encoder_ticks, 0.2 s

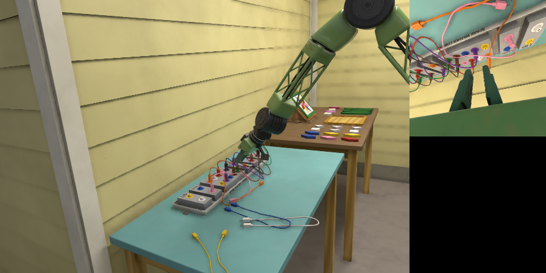R joints -2 32 113 45 -7 -38, 922 5 965, 65 -7 -76, 12 99 1, 22. Torso joints 554. Base. Camera 357 1053 1400, 55 -80 -26, -83 -55 -8
2028,2408,3335,2561,1965,1618,22,554,0,0,2048

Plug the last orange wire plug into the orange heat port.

2033,2407,3331,2558,1984,1594,22,554,0,0,2048
